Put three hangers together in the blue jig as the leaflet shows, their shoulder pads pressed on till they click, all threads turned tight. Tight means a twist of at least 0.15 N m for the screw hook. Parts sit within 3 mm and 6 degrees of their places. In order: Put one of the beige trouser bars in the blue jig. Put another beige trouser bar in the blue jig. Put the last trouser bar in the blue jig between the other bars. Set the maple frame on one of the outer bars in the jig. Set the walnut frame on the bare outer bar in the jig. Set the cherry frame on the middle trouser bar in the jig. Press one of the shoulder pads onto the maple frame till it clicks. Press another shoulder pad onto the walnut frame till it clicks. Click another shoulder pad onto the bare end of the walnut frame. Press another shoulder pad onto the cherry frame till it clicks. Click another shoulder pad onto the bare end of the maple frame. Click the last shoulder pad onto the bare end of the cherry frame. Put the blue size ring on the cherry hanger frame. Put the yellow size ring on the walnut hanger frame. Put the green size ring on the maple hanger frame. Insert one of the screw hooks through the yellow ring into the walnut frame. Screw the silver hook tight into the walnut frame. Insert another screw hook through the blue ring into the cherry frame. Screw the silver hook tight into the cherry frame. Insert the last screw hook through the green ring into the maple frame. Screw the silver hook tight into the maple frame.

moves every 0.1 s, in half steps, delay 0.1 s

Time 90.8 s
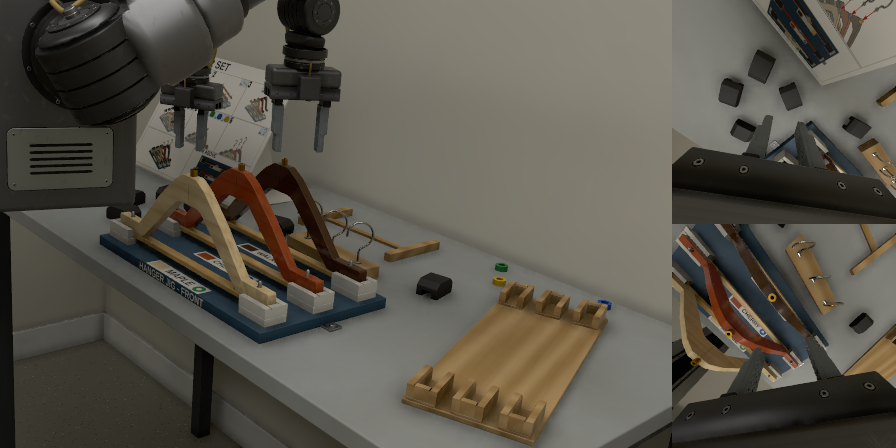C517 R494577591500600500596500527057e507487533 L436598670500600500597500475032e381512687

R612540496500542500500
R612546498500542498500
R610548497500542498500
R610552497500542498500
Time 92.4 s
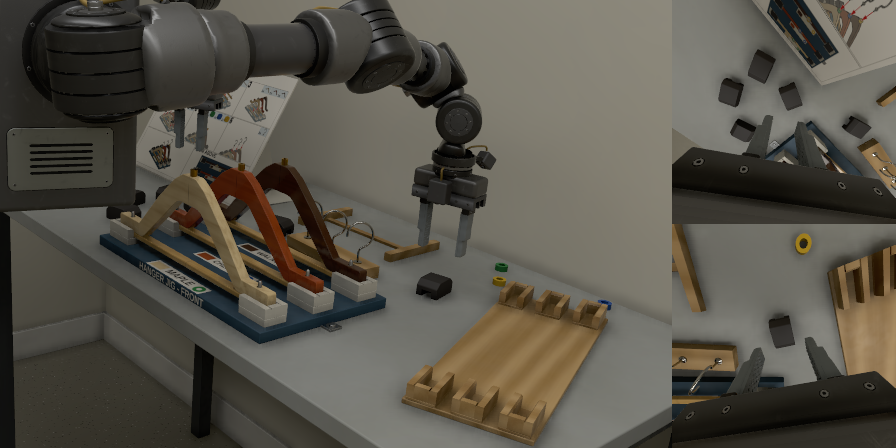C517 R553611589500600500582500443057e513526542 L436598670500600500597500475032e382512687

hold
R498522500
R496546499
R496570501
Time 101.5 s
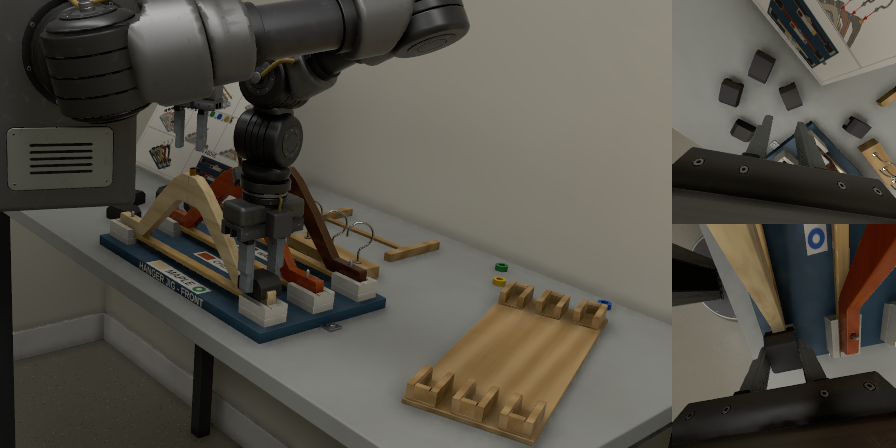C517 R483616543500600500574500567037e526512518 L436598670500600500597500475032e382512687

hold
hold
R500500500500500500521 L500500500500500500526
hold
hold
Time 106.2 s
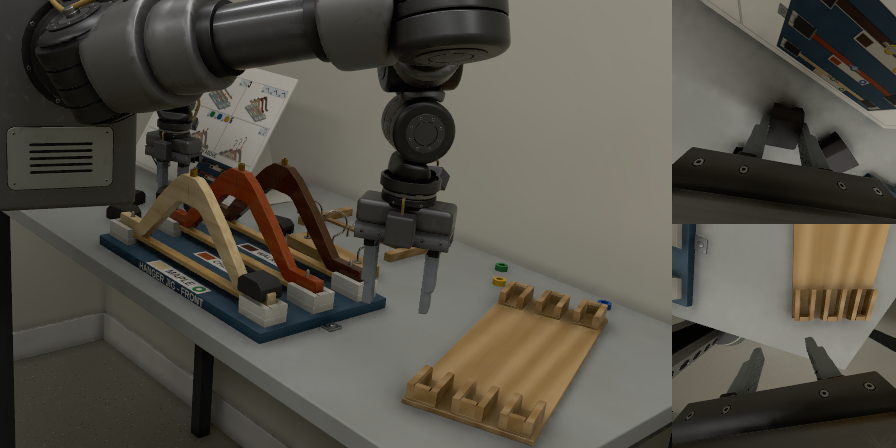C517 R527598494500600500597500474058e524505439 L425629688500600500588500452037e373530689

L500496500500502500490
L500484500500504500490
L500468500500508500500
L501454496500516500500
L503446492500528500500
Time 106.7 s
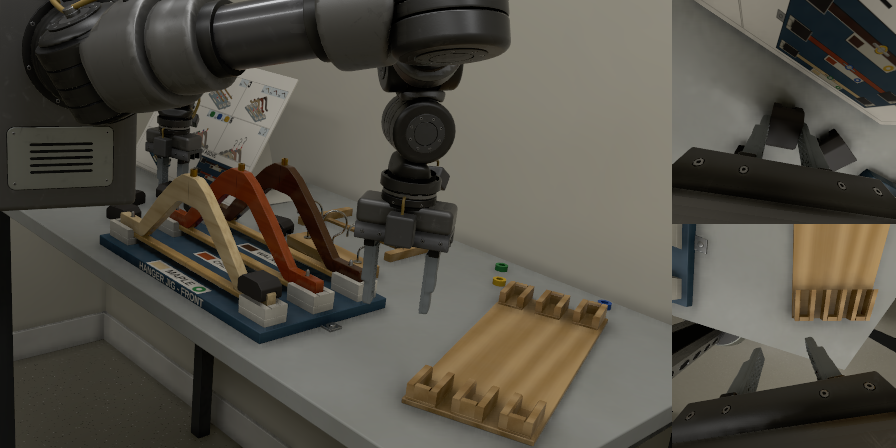C517 R527598494500600500597500474058e524505439 L425625688500600500586500449037e371528688

L504446486500538500500
L507450479500542500500
L511460471500542502500
L514470464500542502500
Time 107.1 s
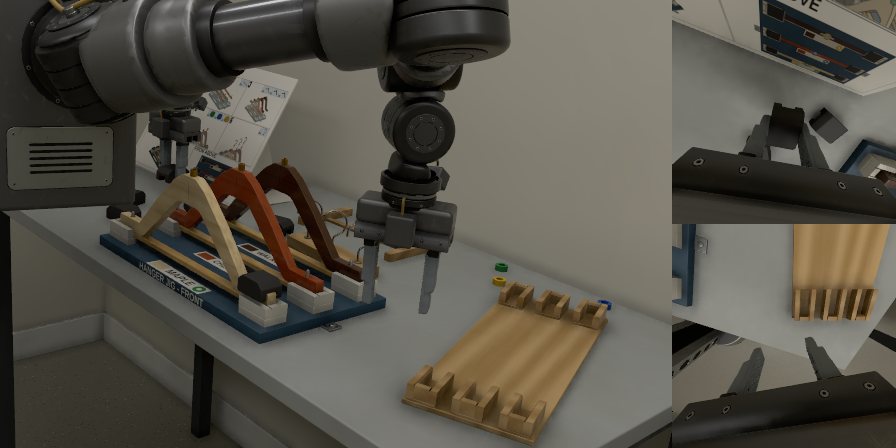C517 R527598494500600500597500474058e524505439 L426616686500600500574500432037e370526688

L517480456498544502500
L520486453498544500500
L522488451498544500500e532484501
L522490451500544500500e538482500
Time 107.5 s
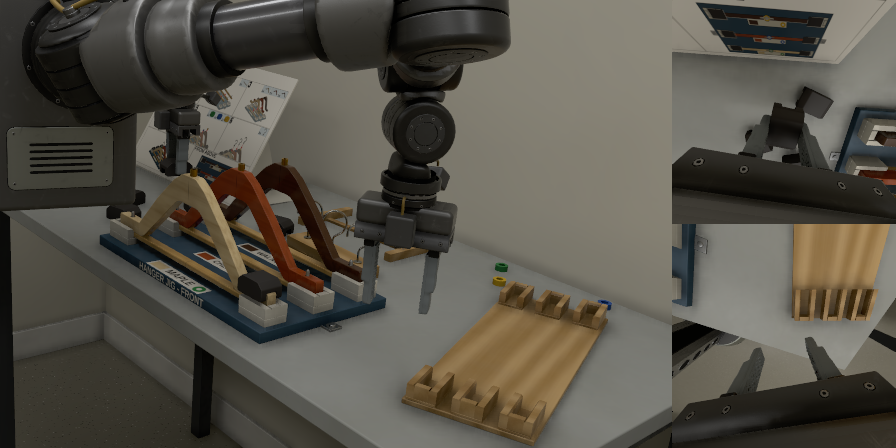C517 R527598494500600500597500474058e524505439 L429612678500600500551500414037e374524688

L522488449500544500500e538482500
R500500500 L522488449500544500500e538486500
L528484450500542500500e542484501
L530484450500542500500e553482496
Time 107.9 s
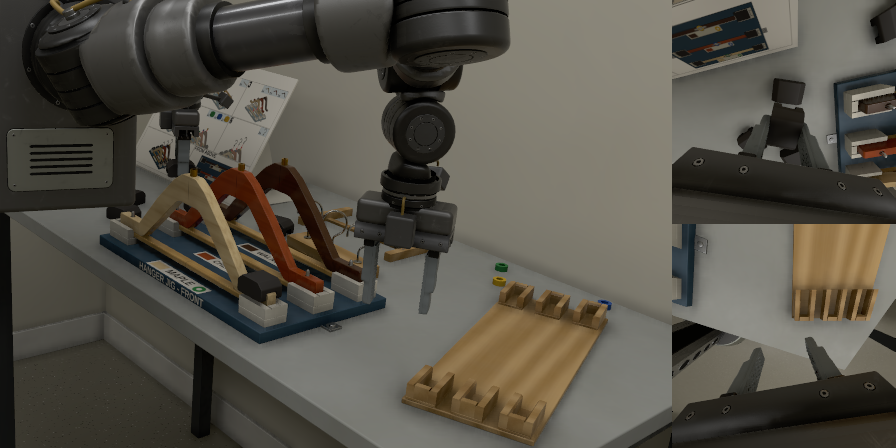C517 R527598494500600500597500474058e524505439 L434610668500600500525500403037e381521688

L535486449498542500500e556480495
L537486449498544500500
L541488448498544500500
L541488448500544500500
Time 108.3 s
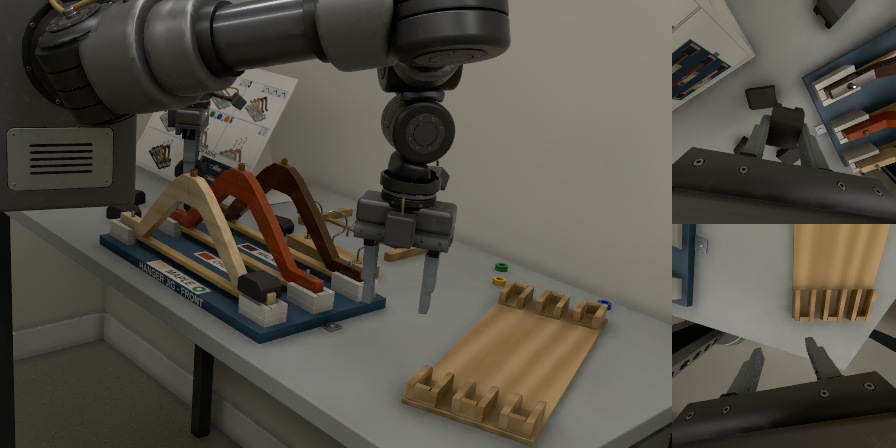C517 R527598494500600500597500474058e524505439 L440607659500600500497500400037e391517688

L541490448500544500500
L540490450500544500500
L540494452500542500500
L538498455500542500500
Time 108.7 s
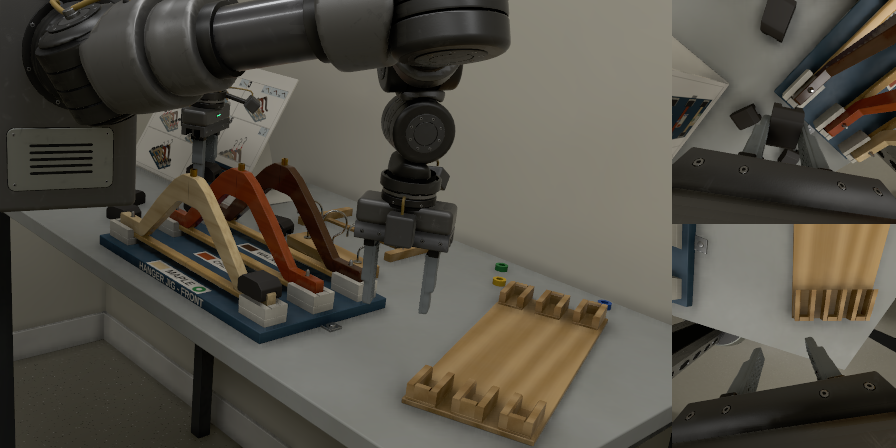C517 R527598494500600500597500474058e524505439 L449605648500600500464500407037e408514684

L533506461498544500500
L527514468498544500500
L520522477500542500500
L512528486500538500500e528512492
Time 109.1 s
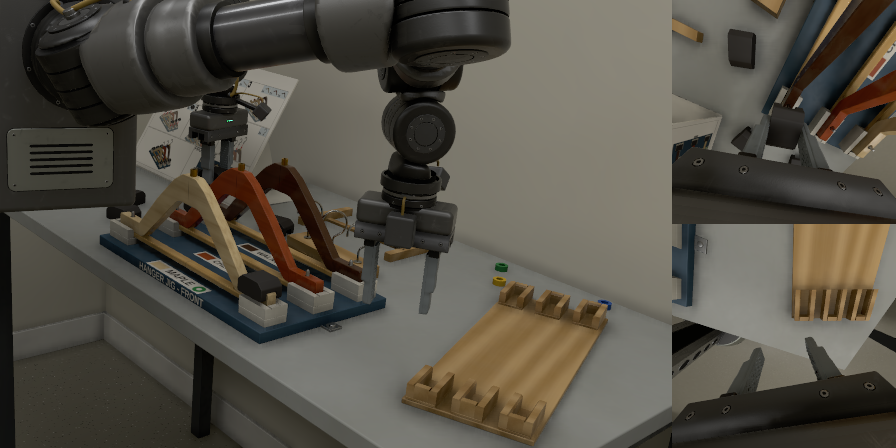C517 R527598494500600500597500474058e524505439 L454606641500600500442500418037e415514682

L505528493500530500500
L503526496500520500500
L500516498
hold
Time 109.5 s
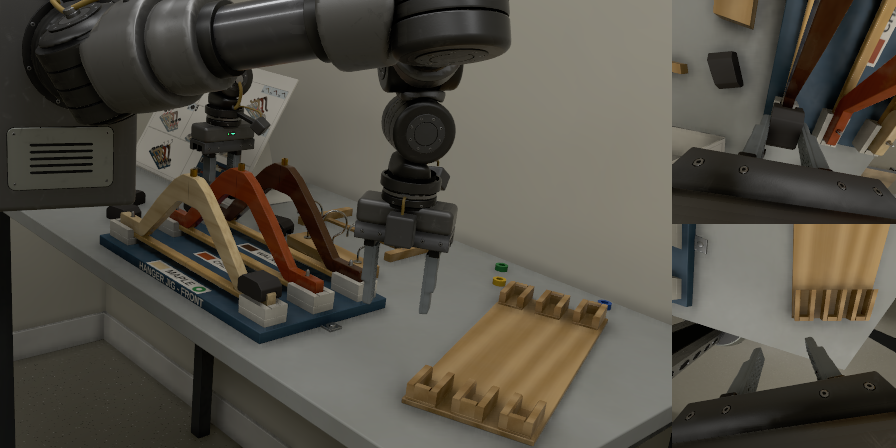C517 R527598494500600500597500474058e524505439 L456611639500600500427500432037e420517680

hold
hold
L498504502
L497508504
L498510502
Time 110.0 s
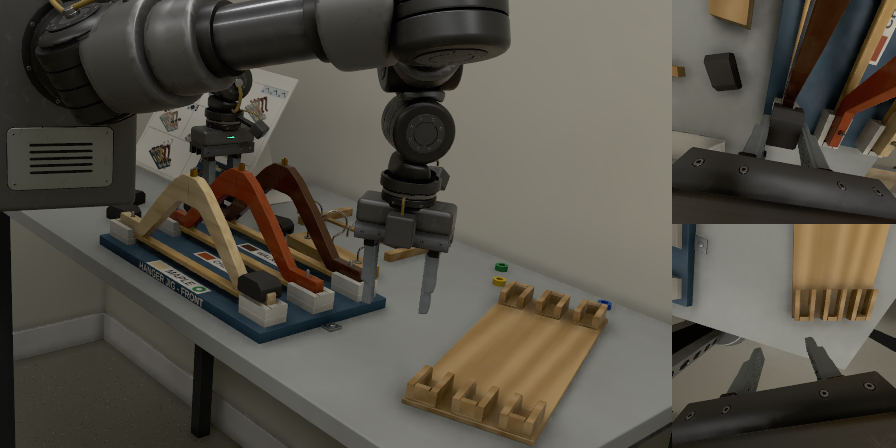C517 R527598494500600500597500474058e524505439 L456612639500600500426500433037e420518680

L500508500
L500506500
L500506500
L500508500
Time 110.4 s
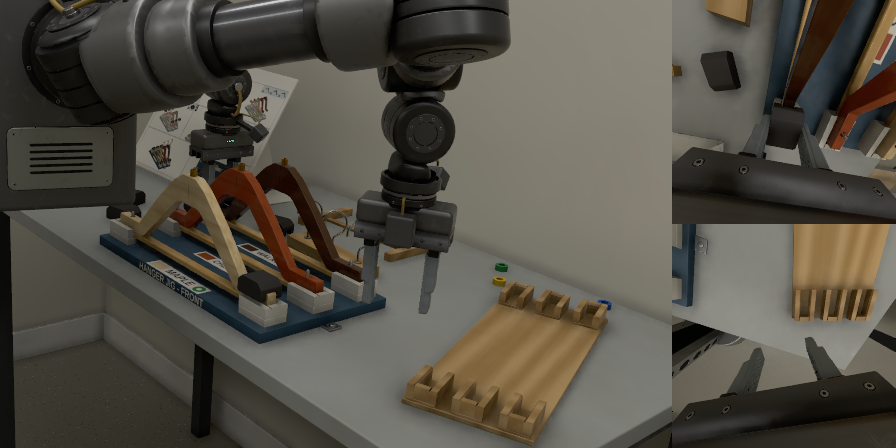C517 R527598494500600500597500474058e524505439 L456614640500600500426500433037e420519681

L500510500
hold
hold
hold
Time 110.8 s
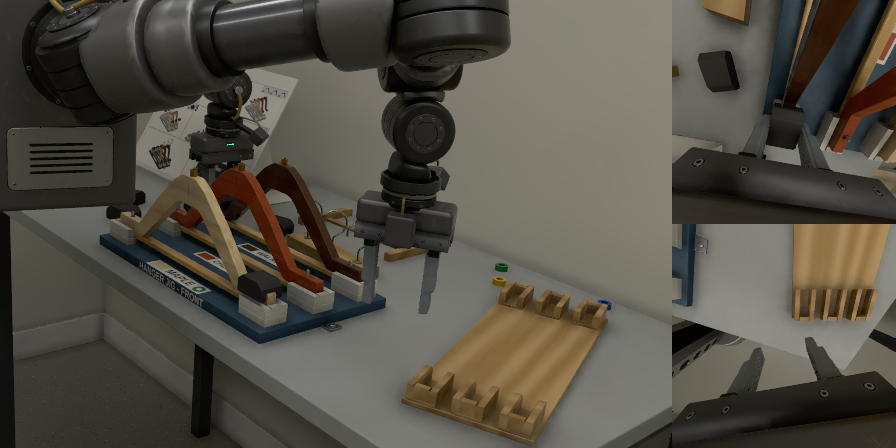C517 R527598494500600500597500474058e524505439 L456615640500600500426500433037e420520681

L500506500
L500510500
L500514500
L500514500
L498518500
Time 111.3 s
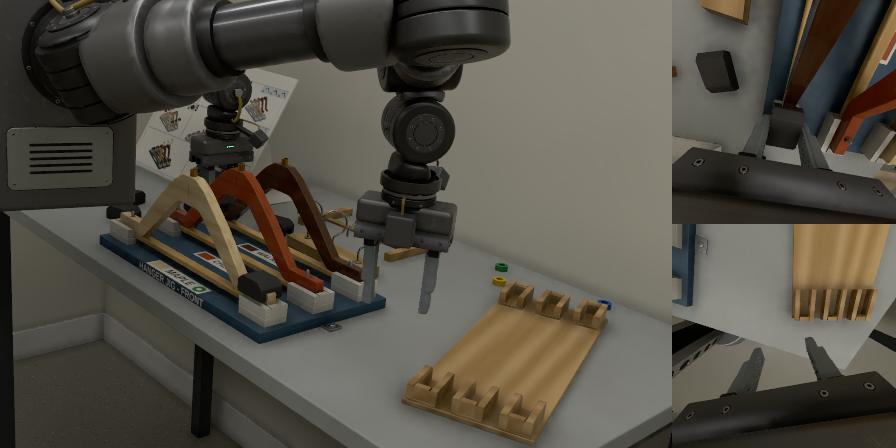C517 R527598494500600500597500474058e524505439 L456616640500600500426500433037e420521681

L498524500
hold
hold
L498512502
L498502502
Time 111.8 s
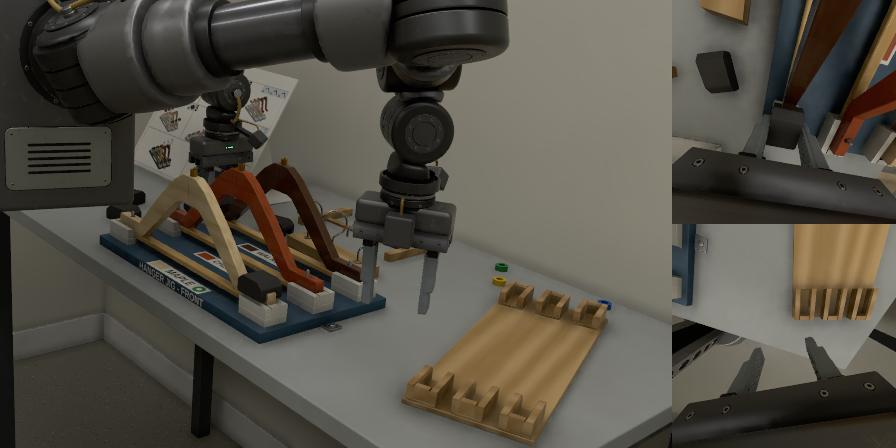C517 R527598494500600500597500474058e524505439 L456617640501600500426501433037e420521681

L498494502
L498486500
L498484500
hold
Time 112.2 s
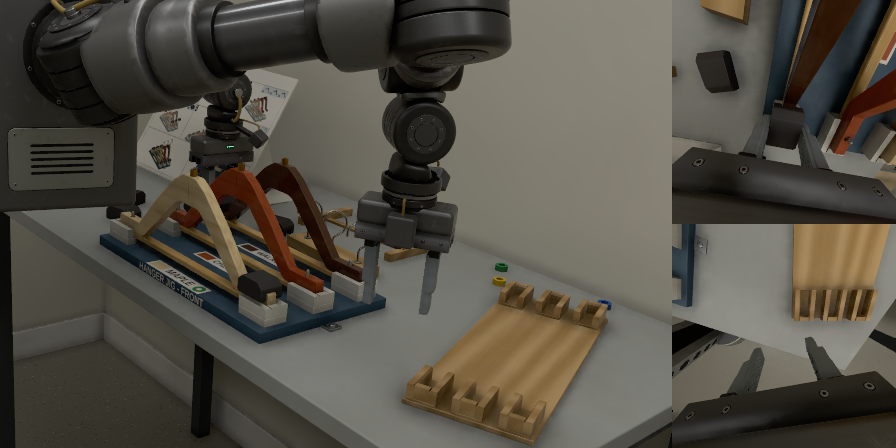C517 R527598494500600500597500474058e524505439 L456616640500600500426500433037e420521681

hold
hold
L500504500
L500508500
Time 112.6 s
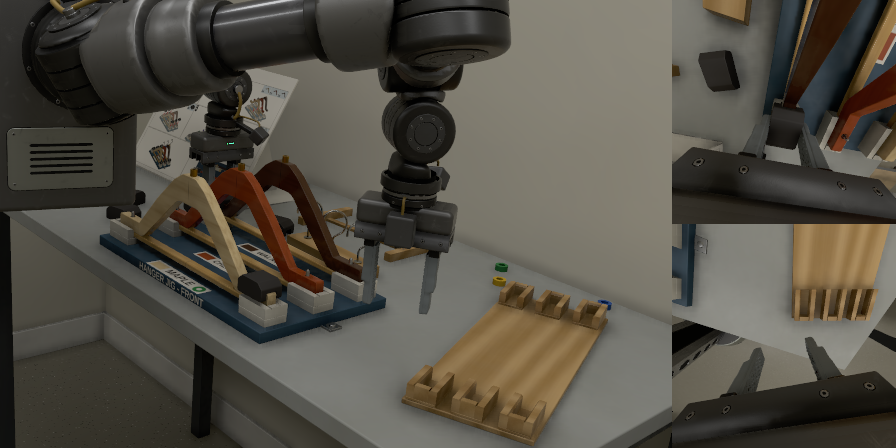C517 R527598494500600500597500474058e524505439 L456615640499600501426500433037e421520680

L500512500
L500508500
L500504500
hold
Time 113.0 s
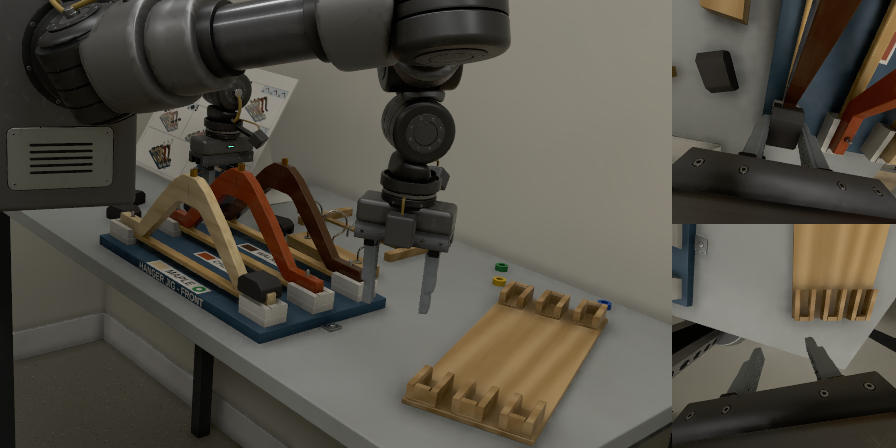C517 R527598494500600500597500474058e524505439 L456616640500600500426500433037e420521681

hold
L500500500500500500521
hold
hold
hold
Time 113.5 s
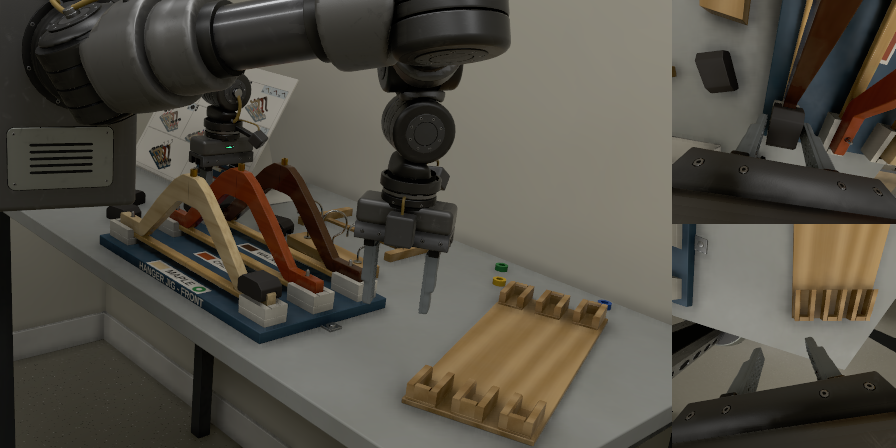C517 R527598494500600500597500474058e524505439 L456617640500600500426500433054e420521681

L498488500
L498464500e497468495
L504438501500496500500
L514418504500486500500
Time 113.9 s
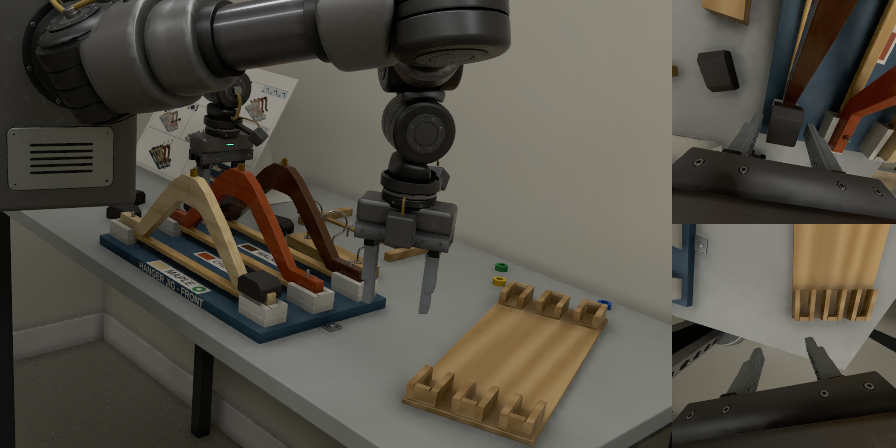C517 R527598494500600500597500474058e524505439 L456614640500600500426500433058e419519681

L532418513500476500500e499426484
L559432524500470500500e514430476
L586462534500472500500
L603494541500476500500
